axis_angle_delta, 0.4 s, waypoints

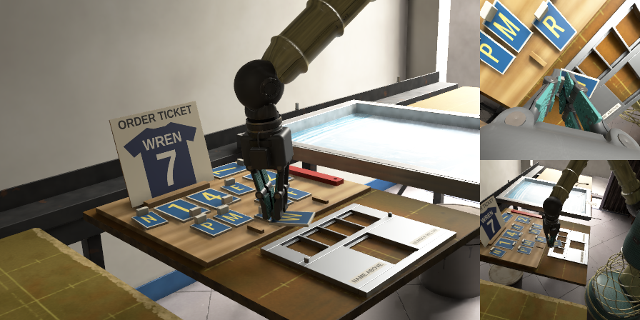R 720 -82 81, -6 -8 -99, -100 1 6, 9. Base. Camera 412 830 471, 36 -88 -30, -93 -36 -5

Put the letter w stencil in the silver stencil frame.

position: -2.5 -0.6 -1.6; rotation: -0.03 0.03 -1.00 23.7; gripper: 0.0
base: 0.0 0.0 0.0
